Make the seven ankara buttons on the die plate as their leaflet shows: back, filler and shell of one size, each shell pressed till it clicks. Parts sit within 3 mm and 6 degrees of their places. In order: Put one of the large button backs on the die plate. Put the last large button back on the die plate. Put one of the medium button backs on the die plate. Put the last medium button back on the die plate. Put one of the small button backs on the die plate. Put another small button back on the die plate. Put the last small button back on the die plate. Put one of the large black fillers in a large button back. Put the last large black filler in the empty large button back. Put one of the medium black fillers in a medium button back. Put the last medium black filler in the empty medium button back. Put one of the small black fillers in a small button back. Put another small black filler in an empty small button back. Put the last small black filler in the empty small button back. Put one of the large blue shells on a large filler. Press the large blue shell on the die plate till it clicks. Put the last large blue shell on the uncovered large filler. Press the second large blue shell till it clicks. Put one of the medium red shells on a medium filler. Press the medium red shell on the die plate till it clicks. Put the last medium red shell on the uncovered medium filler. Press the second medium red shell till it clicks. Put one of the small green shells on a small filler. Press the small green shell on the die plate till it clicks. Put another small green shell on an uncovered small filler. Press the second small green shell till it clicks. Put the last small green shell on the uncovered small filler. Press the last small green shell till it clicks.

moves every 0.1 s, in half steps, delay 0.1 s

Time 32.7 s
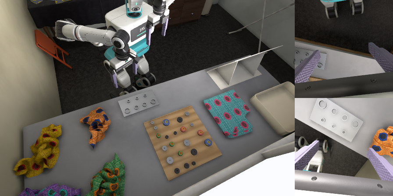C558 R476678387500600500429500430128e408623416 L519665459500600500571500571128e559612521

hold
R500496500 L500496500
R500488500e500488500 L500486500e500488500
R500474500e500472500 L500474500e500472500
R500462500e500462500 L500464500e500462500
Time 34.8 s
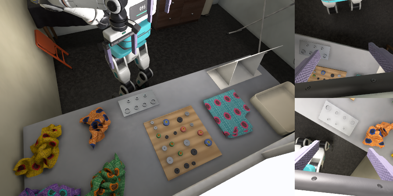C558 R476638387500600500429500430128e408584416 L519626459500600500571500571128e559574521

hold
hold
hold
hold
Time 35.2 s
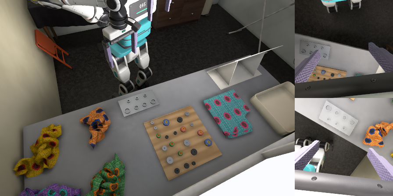C558 R476638387500600500429500430128e408584416 L519625459500600500571500571128e559572521

hold
E500496
L500500500 E500481
E500455
E518443
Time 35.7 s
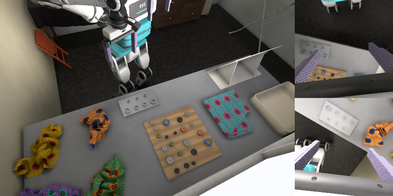C558 R476638387500600500429500430128e408584416 L519625459500600500571500571128e559572521

E562457
E607477
E640492
E657498
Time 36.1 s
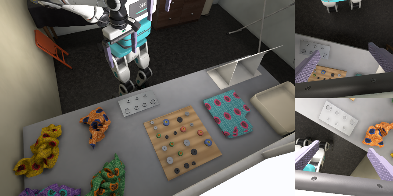C558 R476638387500600500429500430128e408584416 L519625459500600500571500571128e559572521

E662500
E626532
E574570
E531592
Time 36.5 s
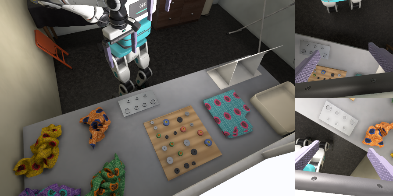C558 R476638387500600500429500430128e408584416 L519625459500600500571500571128e559572521

E510587
E503562
hold
hold
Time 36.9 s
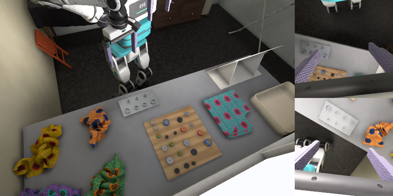C558 R476638387500600500429500430128e408584416 L519625459500600500571500571128e559572521

hold
hold
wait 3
B503500500
B513500500
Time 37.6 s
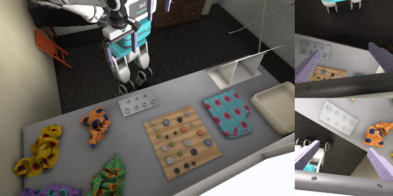C558 R476638387500600500429500430128e408584415 L519625459500600500571500571128e559572521

B528500500
B542500500
B552500500
B557500500
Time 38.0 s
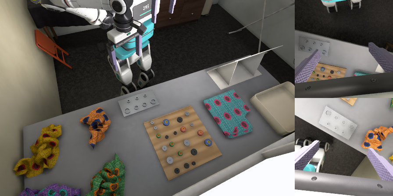C558 R485637378500600500429500430128e419584404 L529625450500600500571500571128e571572510

B557500500
B553500499
B544500499
B532500500
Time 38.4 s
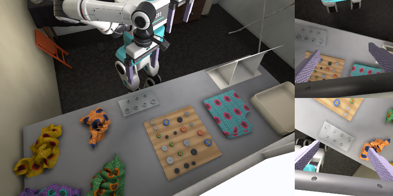C558 R503638360500600500429500430128e436583387 L546625432500600500571500570128e587572493

B517500500
B504500498
B499500492
B500500484
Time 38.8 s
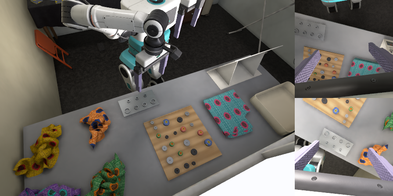C558 R506638356500600500429500430128e438583385 L550625427500600500571500570128e590572489

B502500475
R500502496 B503500466
R497500499 L499500498 B503500457
R496500502 B504500450
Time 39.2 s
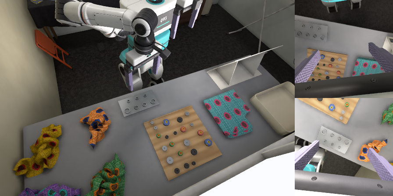C558 R498638355500600500424500435128e432584389 L547625424500600500576500565128e591572483

B504500444
B505500438
B505499432
L498500501 B505499427
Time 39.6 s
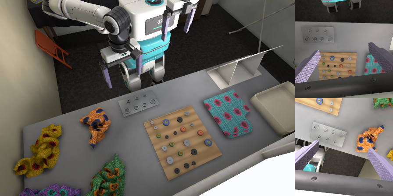C558 R473638357500600500413500451128e413584405 L535625415500600500587500549128e589572462

R497500500 B505500424
B505500422
B506500420
B506499418
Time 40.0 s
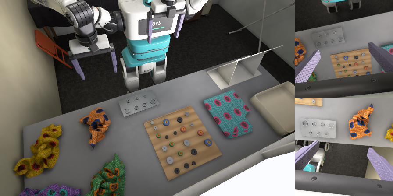C558 R445638366500600500404500473128e397584427 L518625408500600500596500528128e582572440

L498500499 B506499418
B505500420
B505500423
B505500426
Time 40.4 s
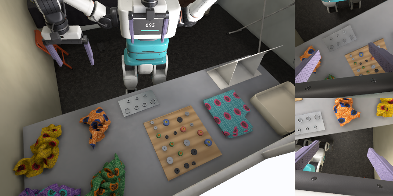C558 R418638382500600500400500497128e387584452 L500625404500600500600500503128e569572420

B505500429
B505500434
B504499440
B504499447
